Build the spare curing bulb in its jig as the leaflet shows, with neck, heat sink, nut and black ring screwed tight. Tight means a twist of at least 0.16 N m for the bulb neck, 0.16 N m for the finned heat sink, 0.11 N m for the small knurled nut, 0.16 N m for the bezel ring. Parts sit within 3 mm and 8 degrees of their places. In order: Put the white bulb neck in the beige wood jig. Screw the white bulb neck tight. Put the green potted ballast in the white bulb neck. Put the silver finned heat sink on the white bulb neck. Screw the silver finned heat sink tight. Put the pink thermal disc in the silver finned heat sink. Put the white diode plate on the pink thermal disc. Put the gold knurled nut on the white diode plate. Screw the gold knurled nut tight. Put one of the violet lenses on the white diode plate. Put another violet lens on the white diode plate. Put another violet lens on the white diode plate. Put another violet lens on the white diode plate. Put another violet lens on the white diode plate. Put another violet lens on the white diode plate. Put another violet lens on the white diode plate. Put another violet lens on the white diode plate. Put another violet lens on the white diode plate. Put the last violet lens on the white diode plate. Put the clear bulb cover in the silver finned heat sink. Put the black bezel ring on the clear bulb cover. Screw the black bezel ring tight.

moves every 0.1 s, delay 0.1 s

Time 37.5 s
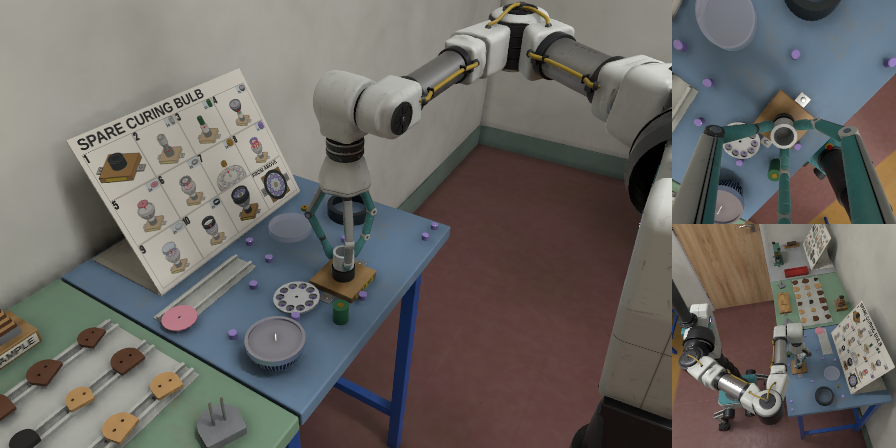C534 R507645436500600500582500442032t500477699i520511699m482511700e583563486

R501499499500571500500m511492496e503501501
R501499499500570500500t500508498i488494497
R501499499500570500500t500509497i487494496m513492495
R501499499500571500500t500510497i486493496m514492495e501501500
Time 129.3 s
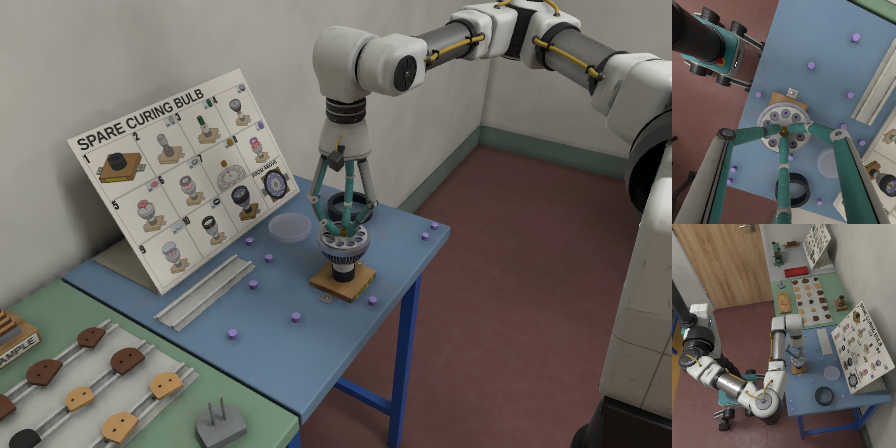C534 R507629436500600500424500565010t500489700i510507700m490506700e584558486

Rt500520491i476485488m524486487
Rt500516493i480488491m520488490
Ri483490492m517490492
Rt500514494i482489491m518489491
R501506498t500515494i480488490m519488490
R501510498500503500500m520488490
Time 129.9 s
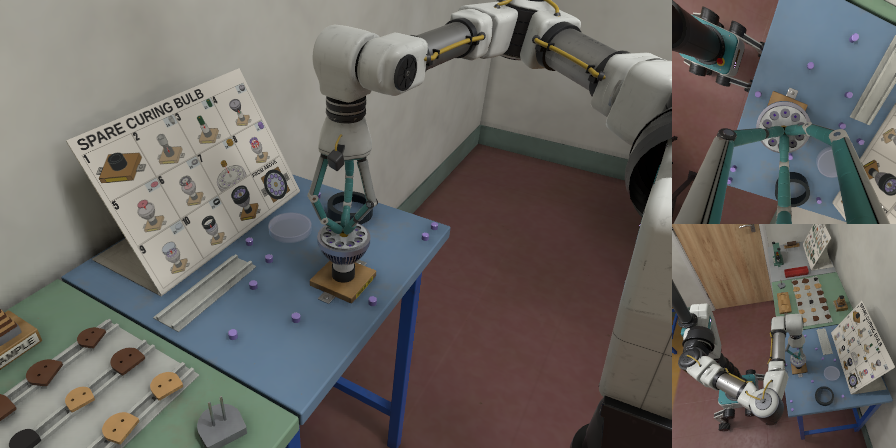C534 R507629436499600500424500565003t500493698i507504698m493504698e584558486

R501511498500519499500
R501511499500535499500
R500511499500533499500
R500511498
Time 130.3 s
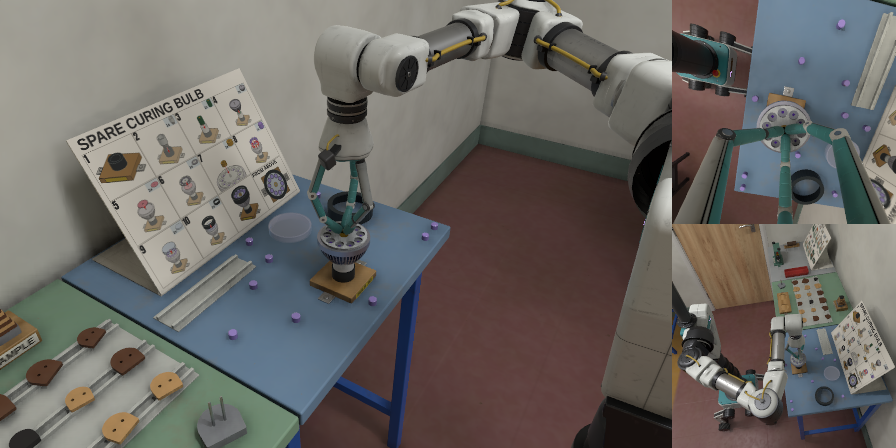C534 R508629436499600500446499584004t500493697i510503698m496507698e584558486

hold
R499511498
hold
R499511498500504499500
R499511498499515499500
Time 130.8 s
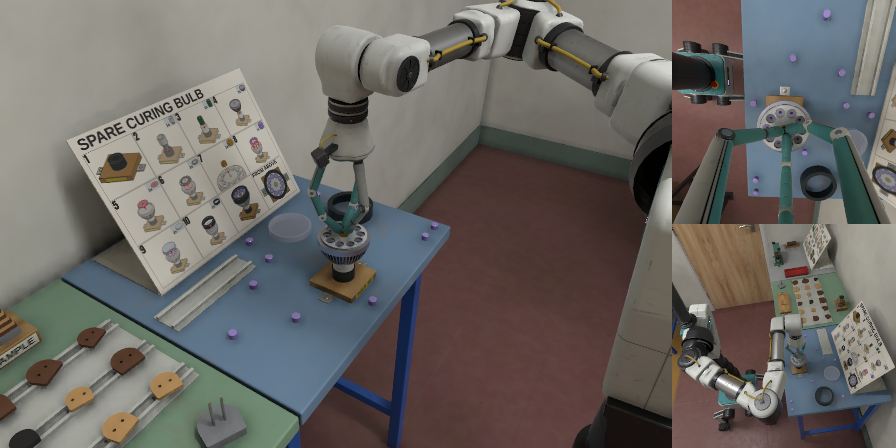C534 R508629436499600500450499587004t500493697i510503698m496507698e584558486

R499511498499526499500e502503501
R499511498500524499500e502501501
hold
hold
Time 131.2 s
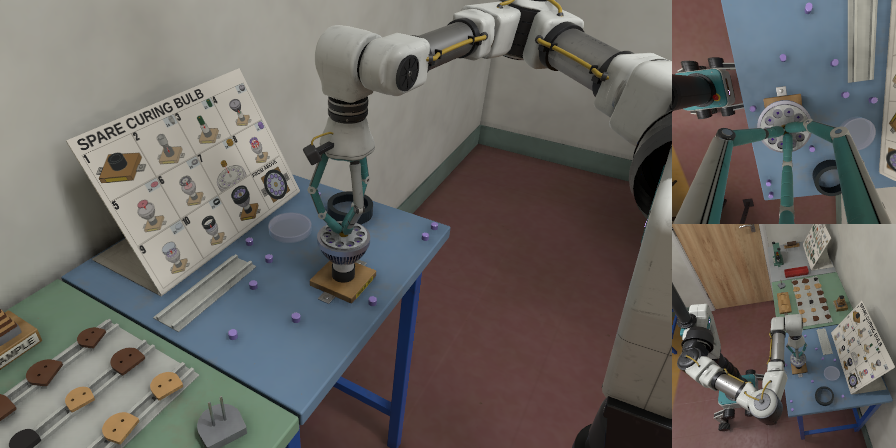C534 R508629436500600500471500596005t500493697i512502698m498508697e584557486

hold
hold
R498511498500515500500
R498511499500526500500
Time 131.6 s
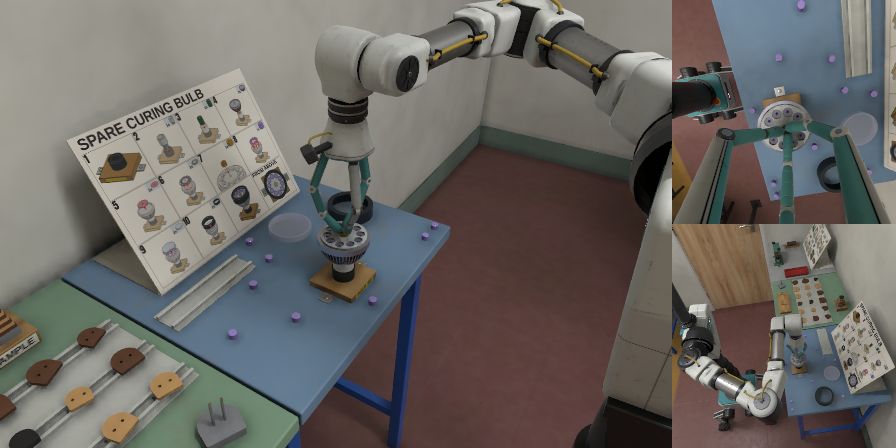C534 R508629436500600500473500596005t500493697i512502698m498509697e584557486

R498511499500525499500
R498511499500515499500
hold
hold
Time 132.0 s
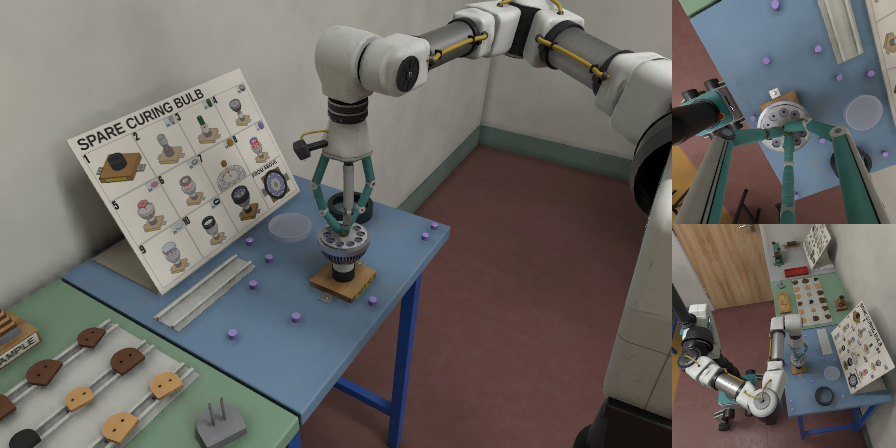C534 R508629436500600500497500600006t500494696i512500698m499510697e584557486

hold
R498505499i476492491m515485491
R499498499t500508498i482496495m509489495
R500491497500498500500t500497501i494503499m497496499
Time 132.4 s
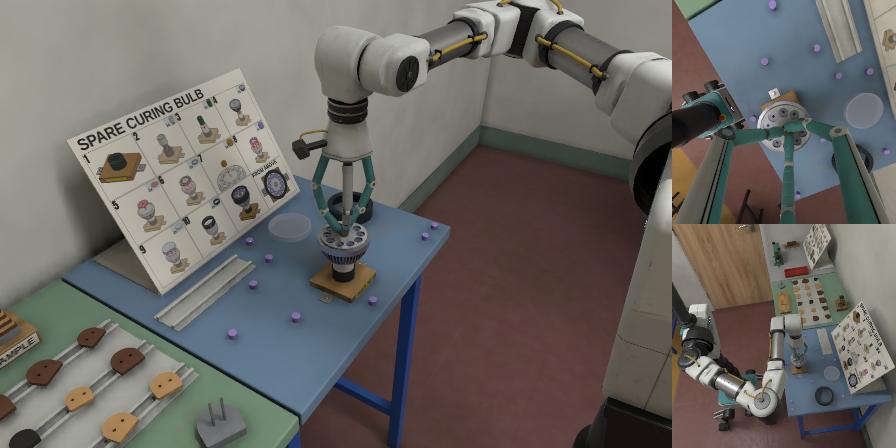C534 R508629436500600500497500600006t500494697i512500698m499510697e584557486

R504484494500494500500t500491503i501506502m491500502
R512483484500484500500t500486503i506510502m486502502
R521490475500474500500t500490502m487502502
R526503469500466500500m493500500e502501500
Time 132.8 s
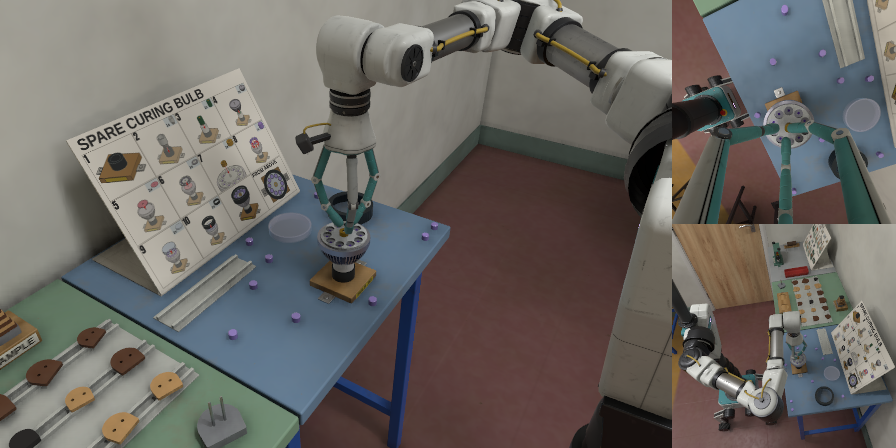C534 R512624431500600500476500597025t500481700i516509700m484510699e584555486

R527514468500462500500i501501500m498499500e502506501
R525527470500462500500
R521537475500465500500
R513545483500472499500
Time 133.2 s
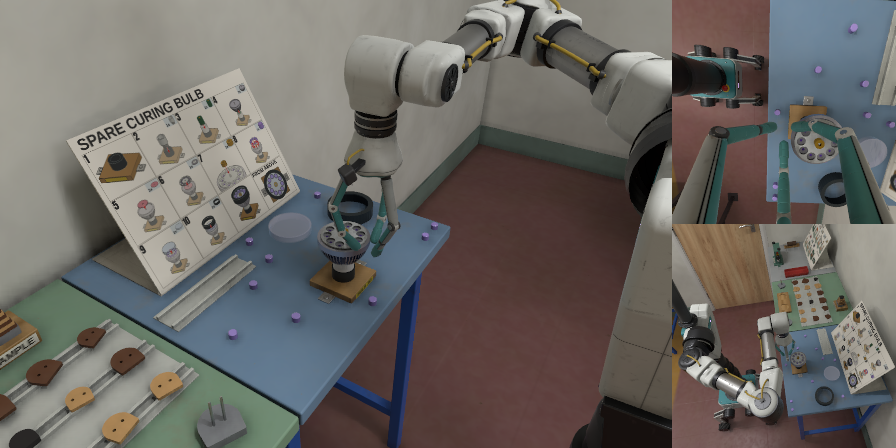C534 R519632422499600500441499581025t500481700i516510700m483510699e584559486

R507548491500479499500
R500542498500488500500
R498533501500494500500
R498519502
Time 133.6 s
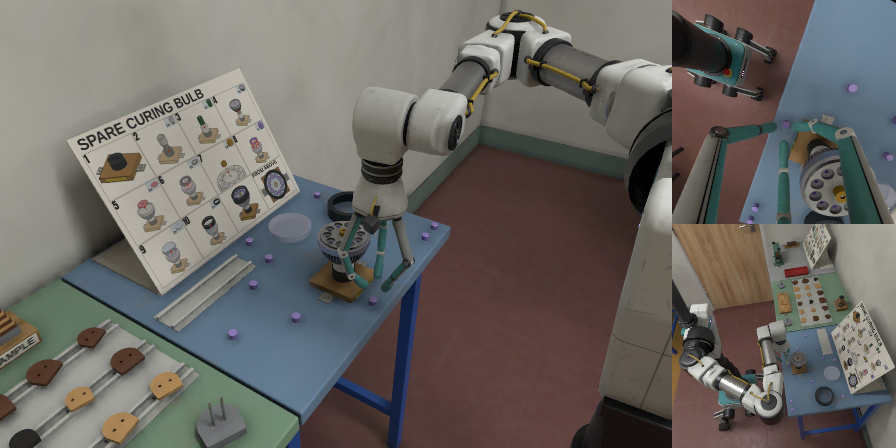C534 R520648421500600500426500567025t500481700i516510700m483509699e583568486

hold
hold
hold
R500505499
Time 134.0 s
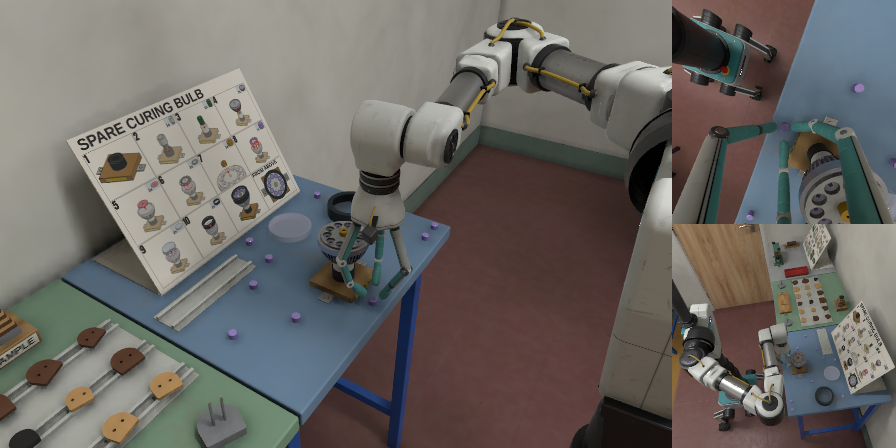C534 R520649421500600500426500567025t500481700i516510700m483509699e583569486

R500510500
R500515500
R500514499t500504500i497498500m502499500
R500511499t500506500i495497500m504498500
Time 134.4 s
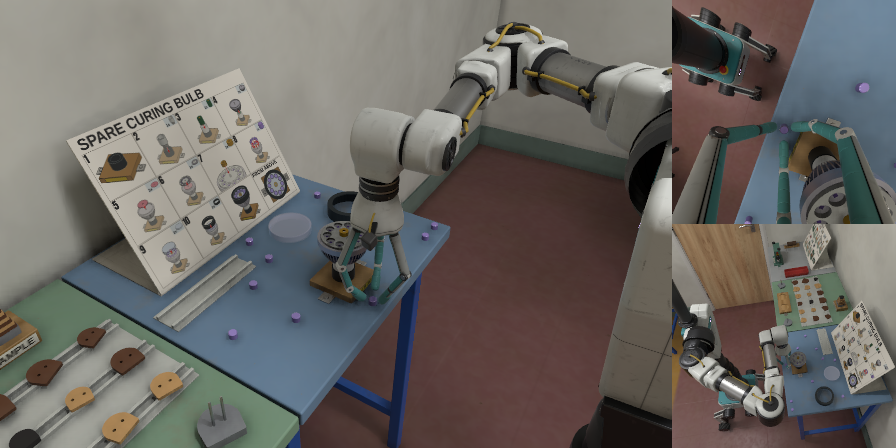C534 R520654421500600500426500567024t500482700i516509700m484509699e583572486

Rt500506500m504498500e503502501
R500502499t500506500i495497500m504498500
Rt500506500i495497500m504498500
Rt500506500i495497500m504497500
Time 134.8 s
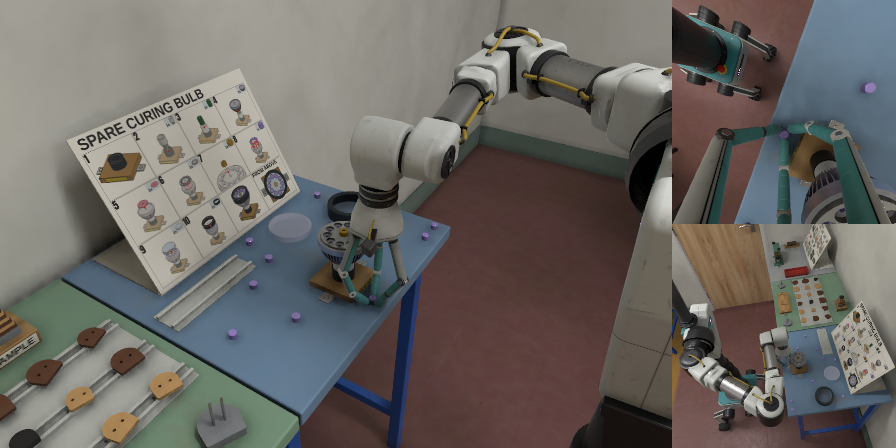C534 R520656421500600500426500567012t500489700i511506700m488507700e583573486

Rt500504498i495497498m504497498
hold
R501498499m504498498
R502489497t500503499i496497498
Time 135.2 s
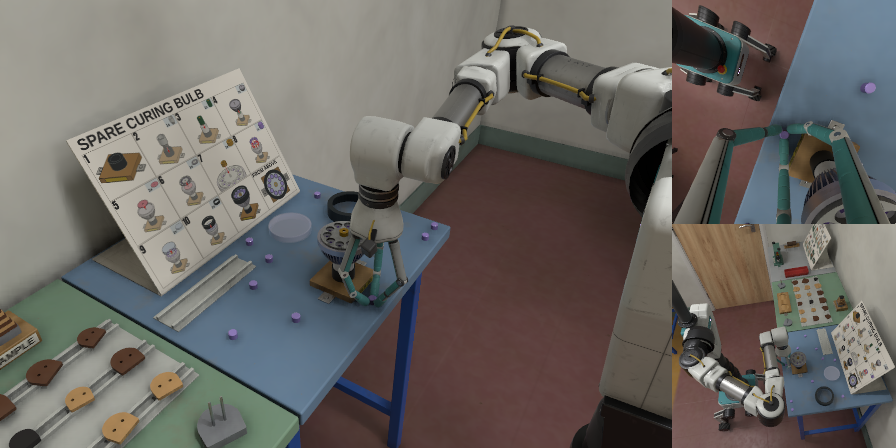C534 R520656421500600500426500567011t500490699i510506700m488507699e583573486

R503476496500501501500
R504460495500504501500
R504448496500509501500e506470503
R499442503501517501500e506466502
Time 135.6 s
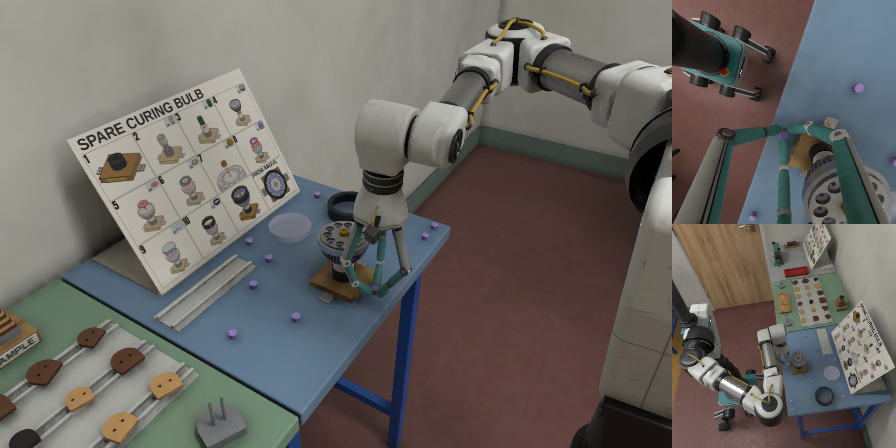C534 R521644420499600500429499571012t500490700i510506700m488507699e584567487

R493443512501525501500e509466502
R486453521501531502500e511474502
R483465526501533502500
R484481523501528502500
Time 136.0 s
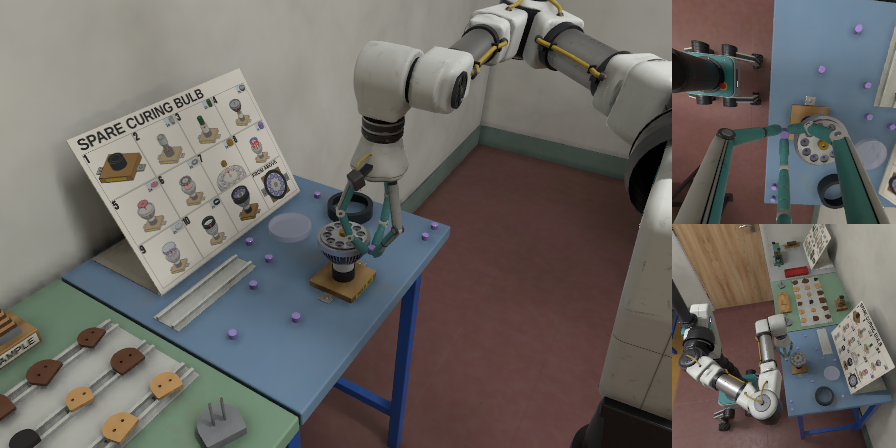C534 R517627427497600502456497590012t500490700i510506700m488507699e586556487

R487493517500521501500
R493500509500511501500
hold
R500500500501501501500
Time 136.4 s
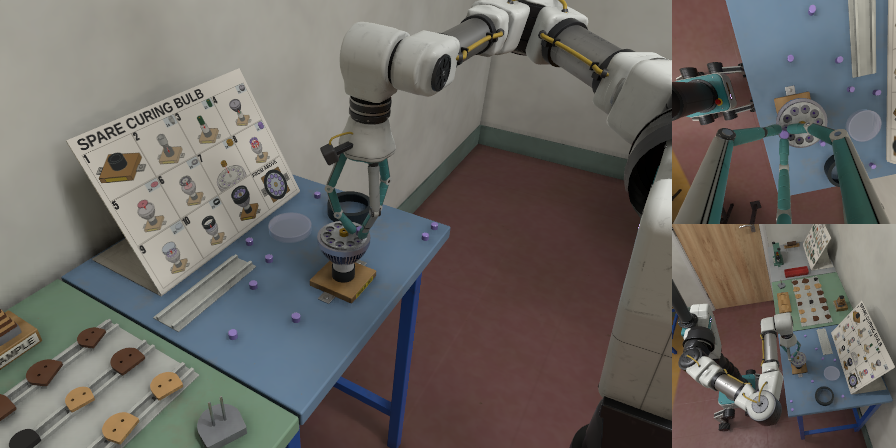C534 R514626432496600502474497596012t500490700i510506700m488507699e587556487

hold
R500499498
R500500498
R499504499
R499509499
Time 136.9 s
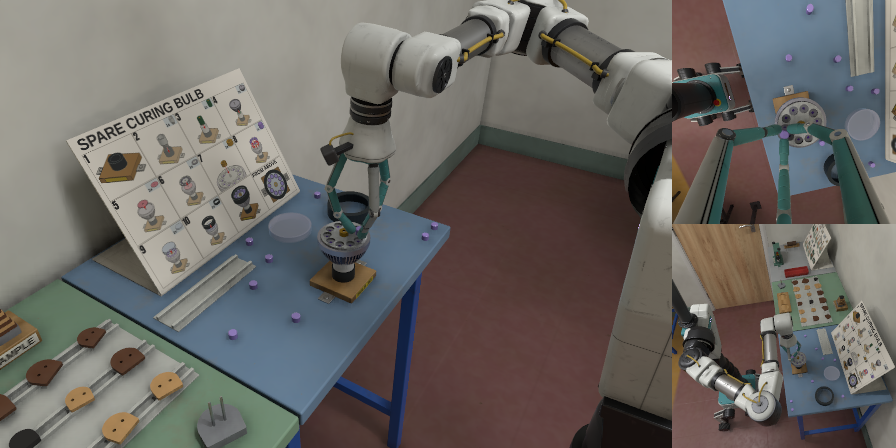C534 R514626432496600503474496596012t500490700i510506700m488507699e587556487

R499509499
R499507499t500502499i496499498m503498499
Rt500501500i499500500m501499500
Rt500499500i501500500m499500500
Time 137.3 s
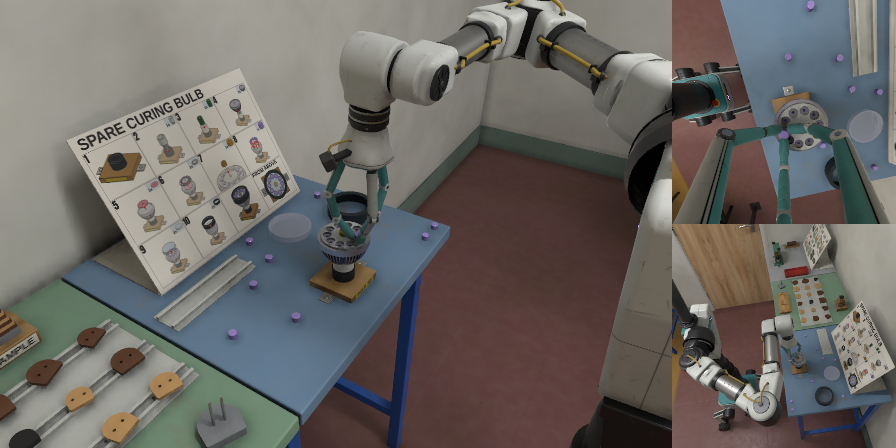C534 R513629432496600503474496596012t500489700i510507700m488507699e587558487

Ri501500500m499501500
Rt500498500i502501500m498501500
R501500498t500497500i502501500m498501500
Rt500496500i502501500m498501500
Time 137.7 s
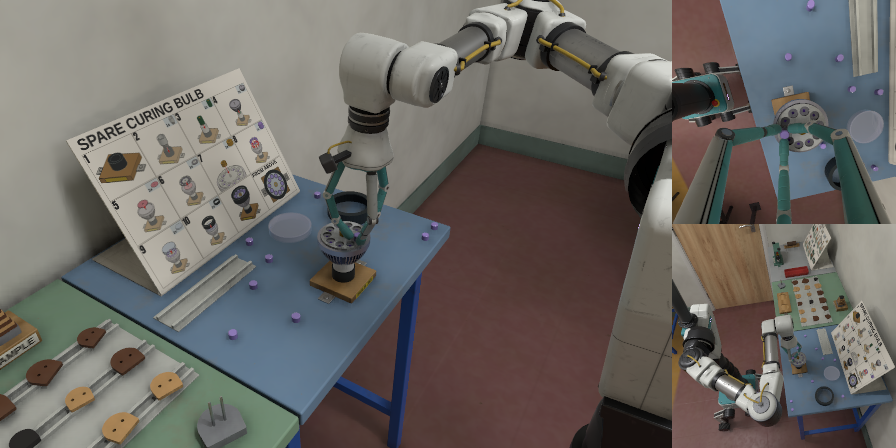C534 R513629432496600503474496596015t500488700i512507700m486508700e587558487

Rm498501500
R500499499500500499500t500499500m498501500
hold
R500499499m497501500
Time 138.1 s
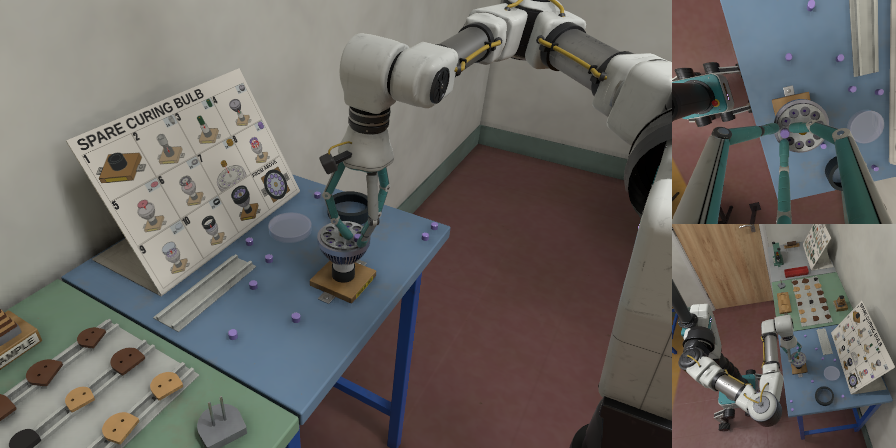C534 R513630432496600503474496596019t500485700i513508700m485509699e587558487

hold
hold
R500488500i501501500m501500500
R500478504500498500500t500496500i504503500m499501500
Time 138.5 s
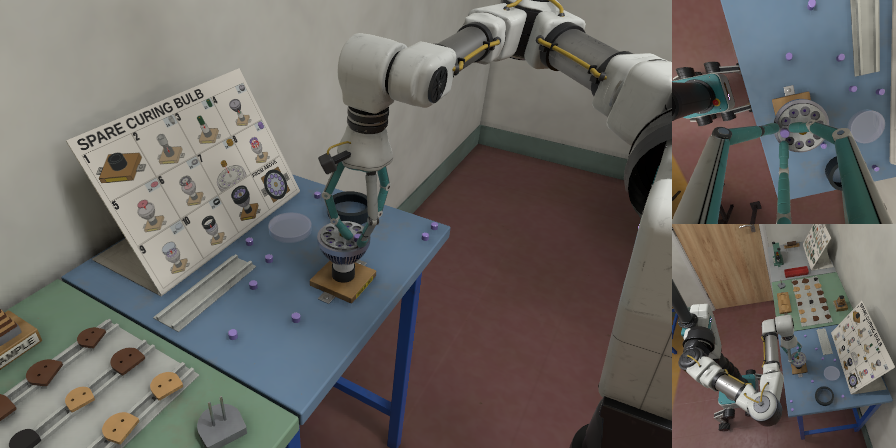C534 R513629432497600503474496596021t500485700i514508700m483510699e587558487

R497476518500491500500m500500501
R496485534500484499500i502501500
R493502548500478498500m501499500e523506507
R492516554500476498500e523511507
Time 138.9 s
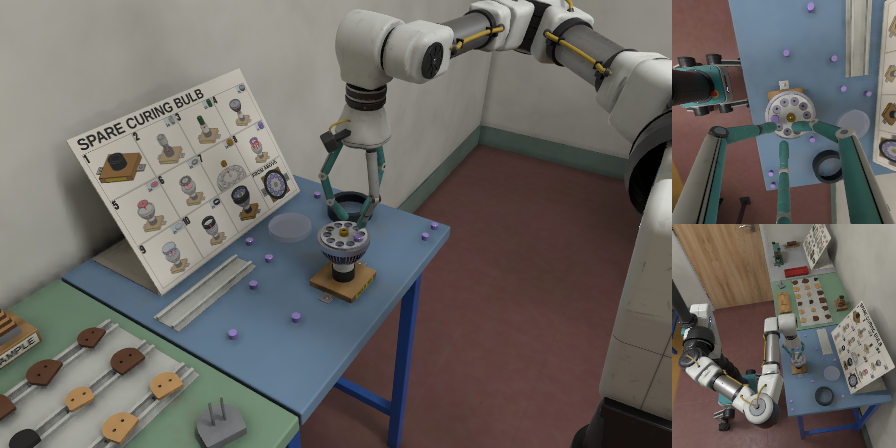C534 R512624444497600502456497590026t500481700i517510700m483510700e592556489

R492528554500475498500
R493536551500476498500
R493543545500477498500
R494547537500480499500
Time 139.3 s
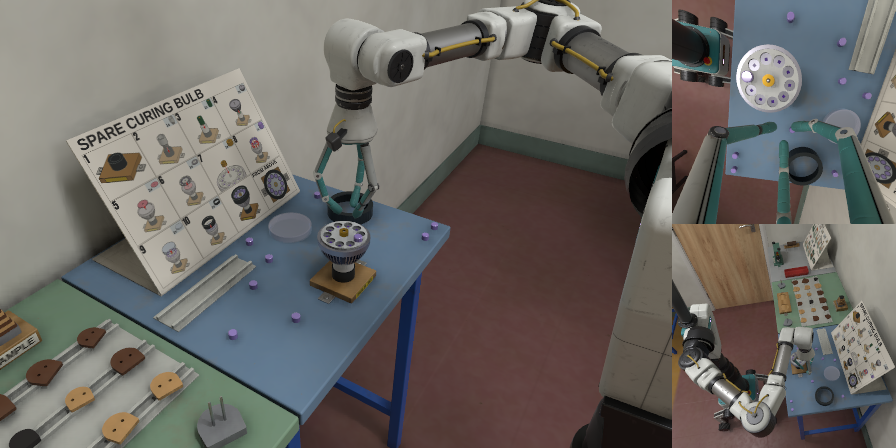C534 R509638462500600500432500574025t500481700i517510700m484509699e597562490

R496544523500486500500
R498536511500491500500
R499521502
hold
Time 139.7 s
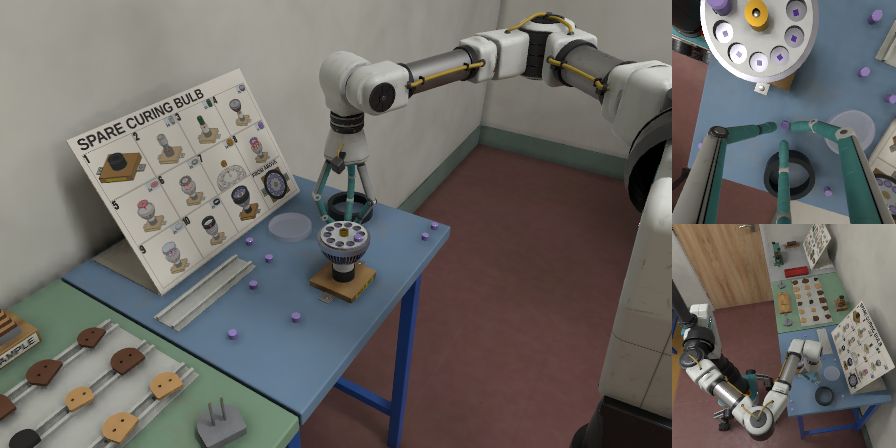C534 R509649467500600499425501566025t500481700i517510700m484509699e597569490

R500501498
hold
hold
R501504499
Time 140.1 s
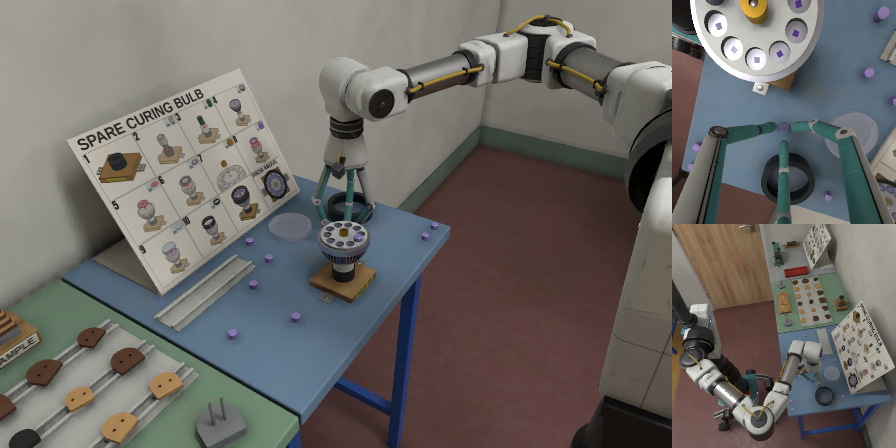C534 R509650466500600500425500566025t500481700i517510700m484509699e597569490

R501510499
R501514499
R500514499t500503500i497498500m502499500e500504500
R500510499t500505500i495497500m504498500
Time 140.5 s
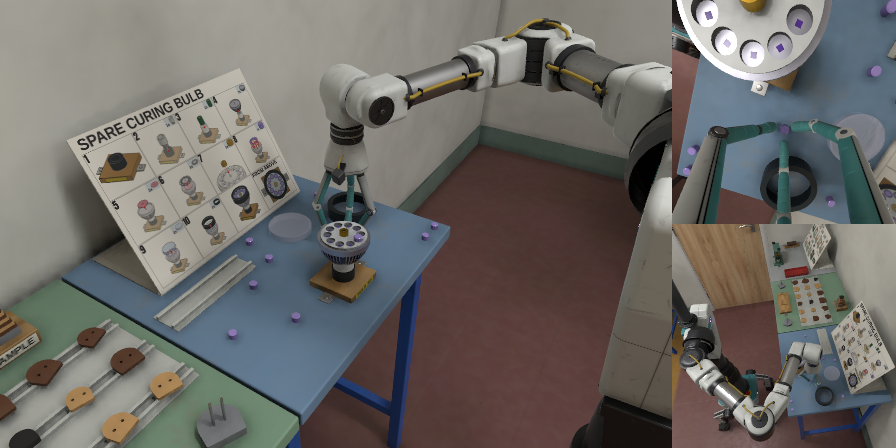C534 R509654467500600500425500566024t500482700i516509700m484509699e597571490

R500506499t500505500i495497500
Rt500505500i495497500m504498500
Rt500505500i495497500m504498500
Rt500505500i495497500m504498500
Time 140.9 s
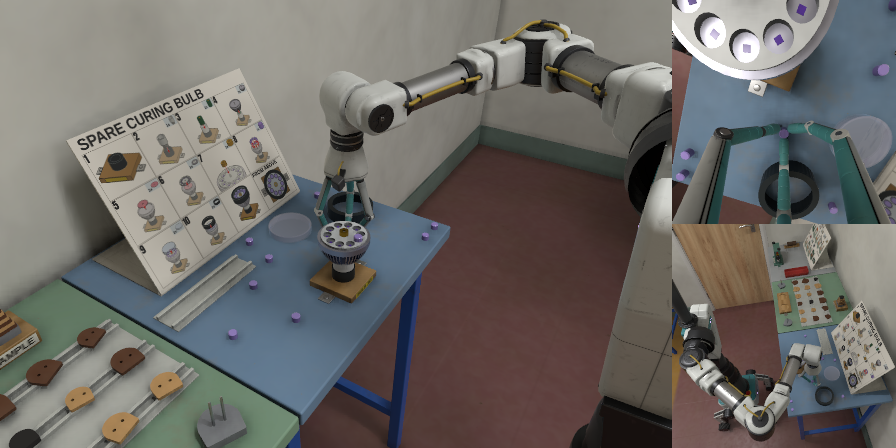C534 R509656467500600500425500566012t500488700i510506701m488507700e597571490

Rt500502499i496498498m503498499
Rt500503498i496497497m504498498
R500497499
R500489499t500503499i496498499
R500477499m503498499
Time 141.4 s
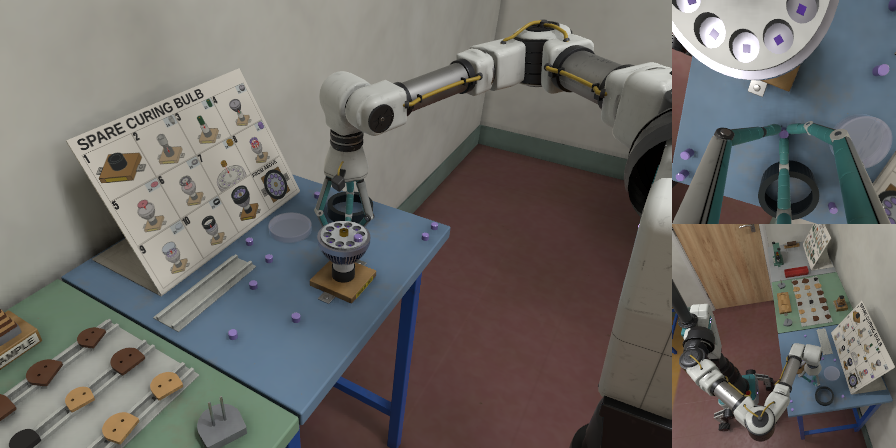C534 R509655467500600500425500566012t500488699i510506699m489507699e597571490

R502463495
R504452490500500501500
R506447478
R508449467500499502500e503477500
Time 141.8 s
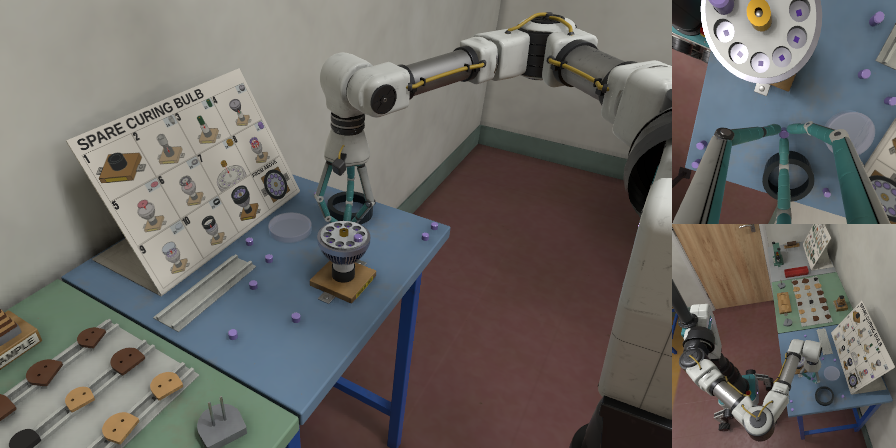C534 R509643465499600500425500566012t500488699i510506700m489507699e598565490

R510457456
R511464450500499502500
R512474447500499502500
R511482449
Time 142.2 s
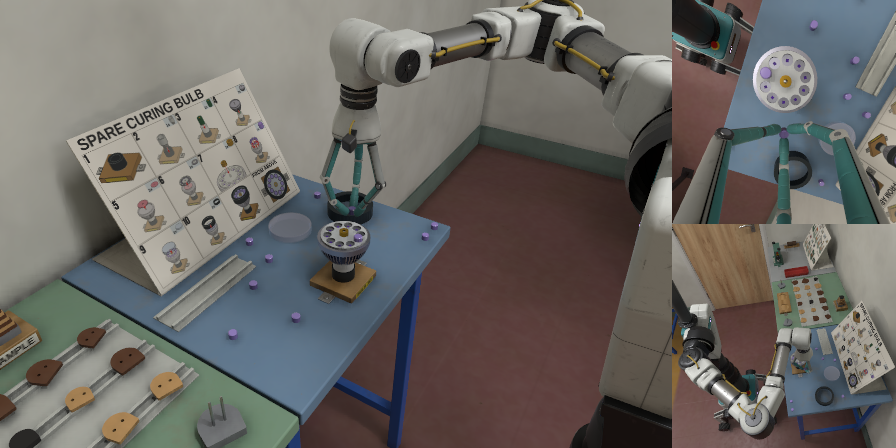C534 R512628450497600500424497565012t500488699i510506700m489507699e597559490

R509492458499499501500
R506498471
R503502484
hold
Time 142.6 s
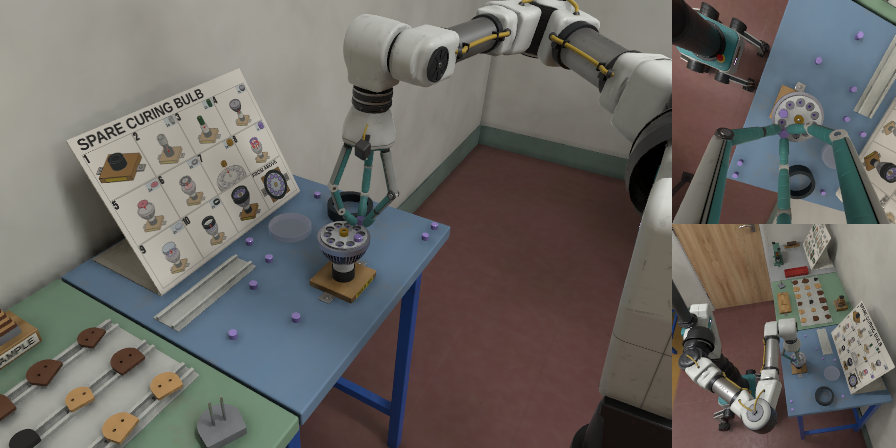C534 R515626437495600500423496564012t500488699i510506700m489507699e593558489

R501500497
hold
hold
R500504499501500501500
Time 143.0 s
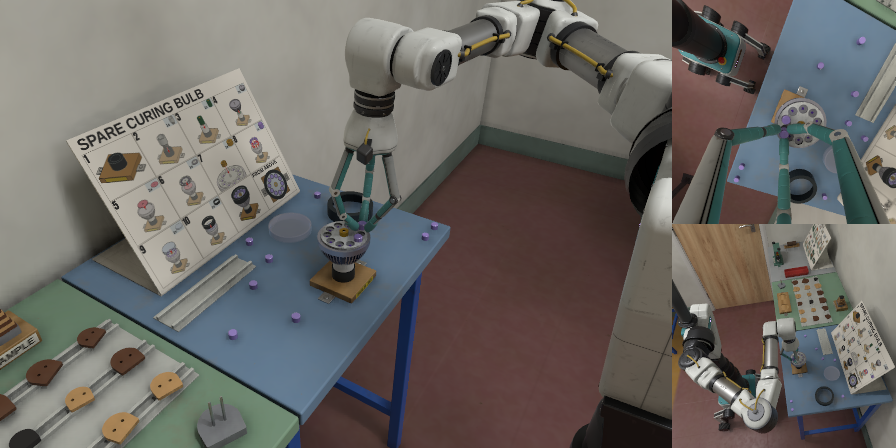C534 R515626436495600499423497564012t500488699i510506700m489507699e593558489

R500509499502500502500
R500510498503500502500
R500506498t500502500i497498499m503498499
R500502498t500501500i499499500m501499500
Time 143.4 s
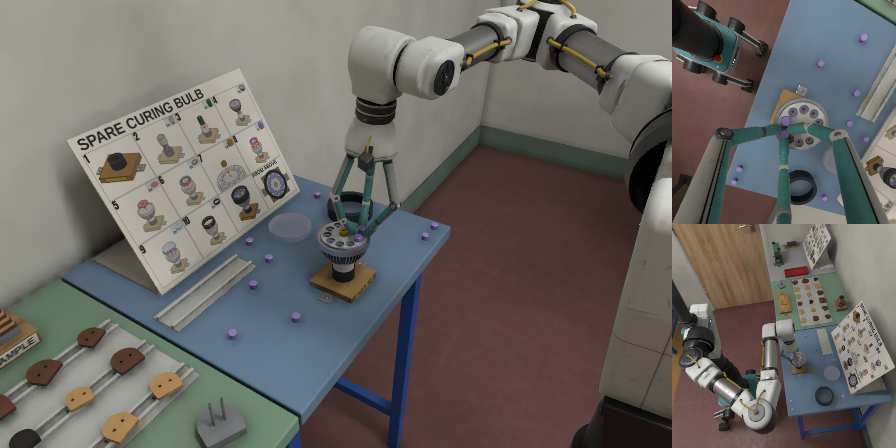C534 R515629436493600502424494564012t500488700i510506700m488507699e593560489

Rt500499500i501500500m499500500
Ri501501500m499501500
Rt500497500i502501500m498501500
Ri502501500m498501500
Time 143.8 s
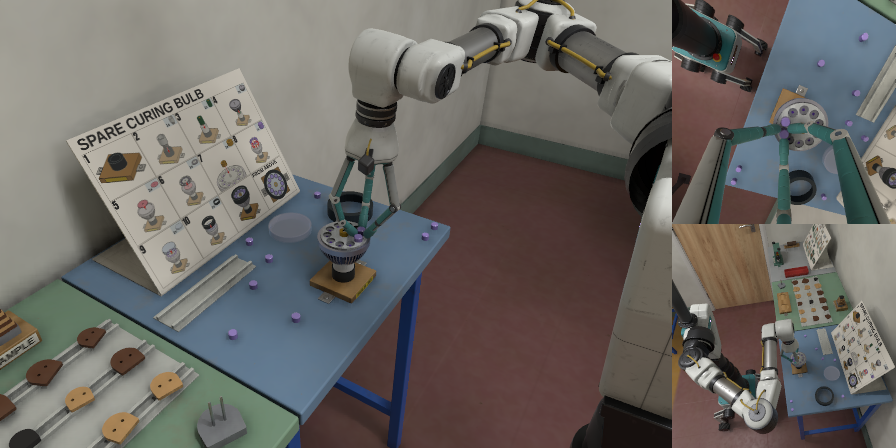C534 R515629436493600502424494564014t500487699i511507700m487508700e593560489

Rt500497500
hold
Ri501501500
hold
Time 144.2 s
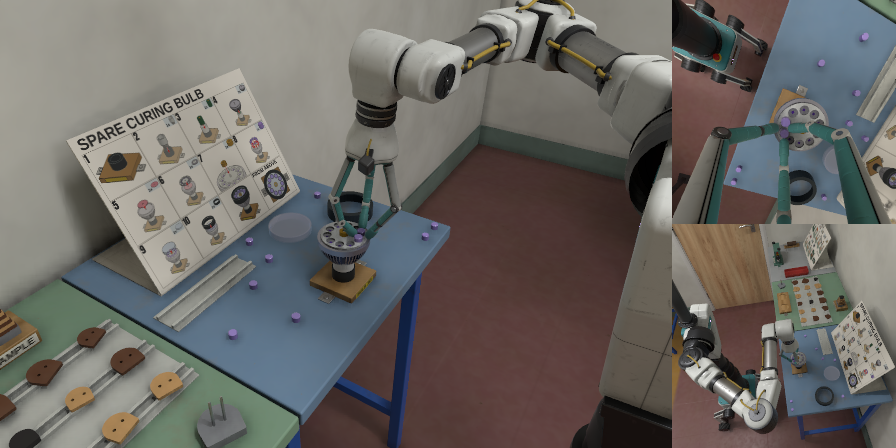C534 R515630436493600502424494564018t500485699i512507700m486508699e593560489

hold
R499491498500499500500
R497484496500498500500t500498500i504503500m497502500
R488481488500492500500t500497500i505503500
R479486479501486498500i503502500m498501500e471491491
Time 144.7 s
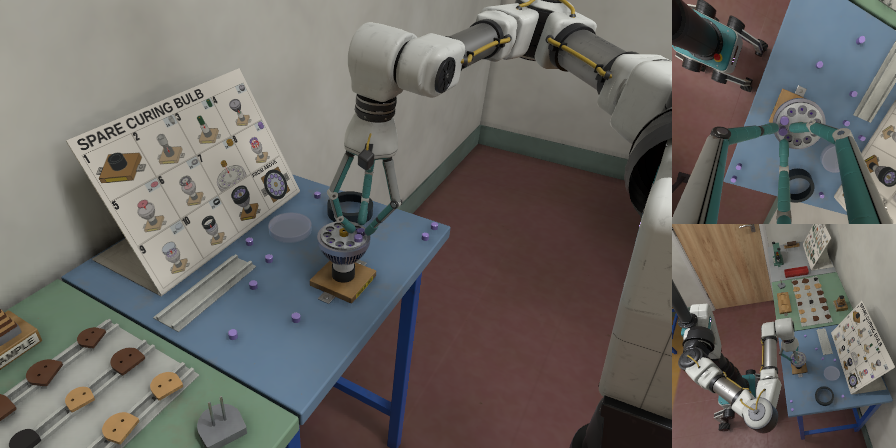C534 R514626435493600502422494562023t500483699i516510700m484509700e591558489

R469494470501479497500i501500500e458493486
R463502466501476497500e451497481
R461511463500475497500
R462519464500475497500
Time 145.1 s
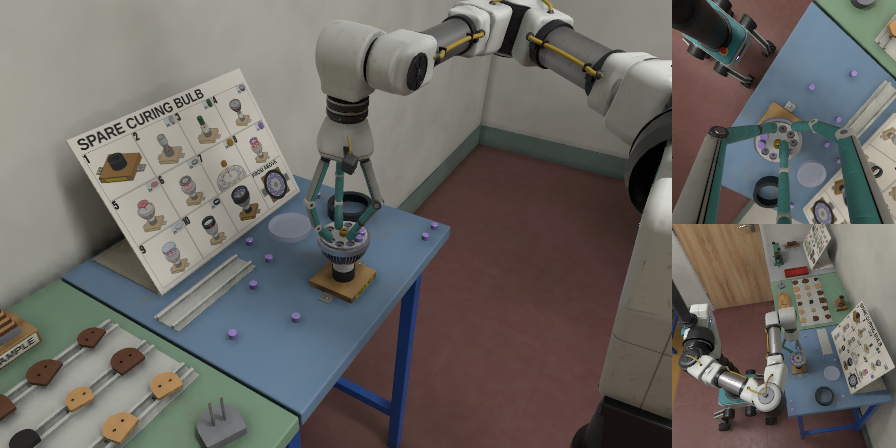C534 R500627423497600501407497535025t500482699i517510700m483510700e574556482

R464527466500476498500
R468534469500478498500
R474540474500482499500
R481544480500487500500
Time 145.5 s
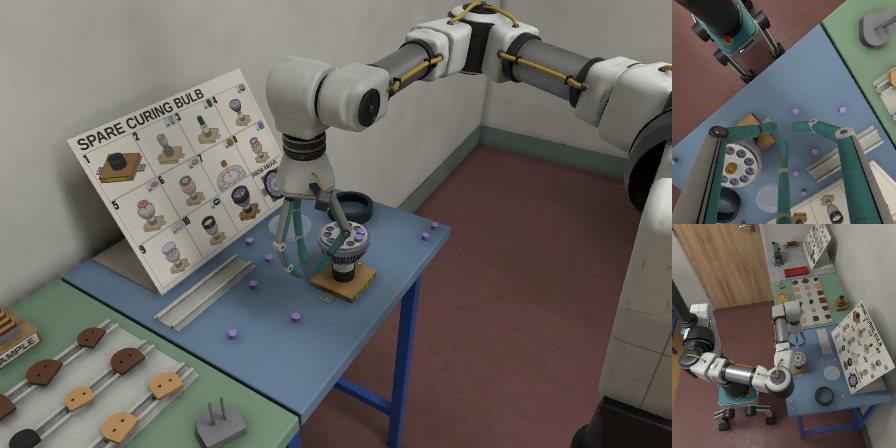C534 R490637414500600500401500513025t500482699i517510700m483510700e559563474

R489539488500492500500e488521491
R494531493500496501500e495515496
R498517497
R500508498
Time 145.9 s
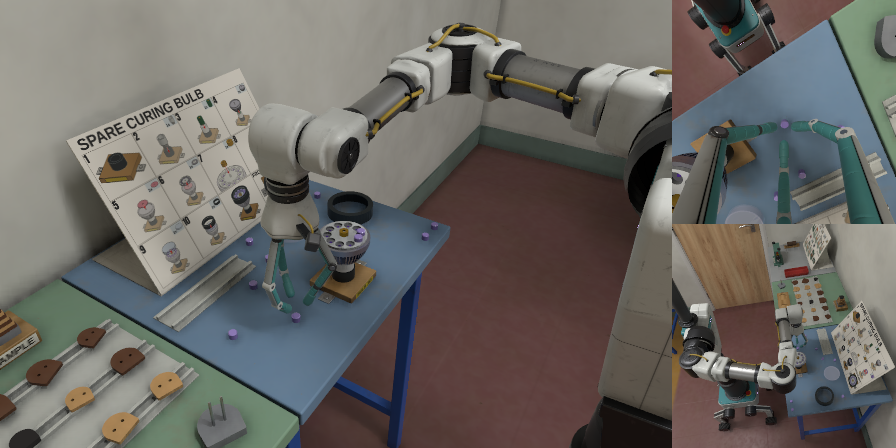C534 R487649411500600500400500506025t500482699i517510700m483510700e555569471

hold
R501499499500500500500
hold
R500500499
R501505498
R501510498
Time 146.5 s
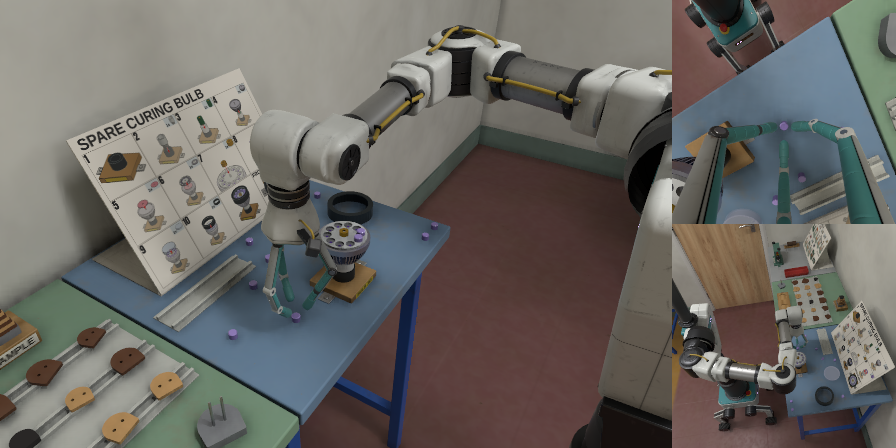C534 R487650411500600500400500505025t500482699i517510700m483510700e556569472

R501514498
R501514498t500502500i497498500m502499500
R500511498t500504500i495497500m504497500
Rt500504500i495497500m504497500
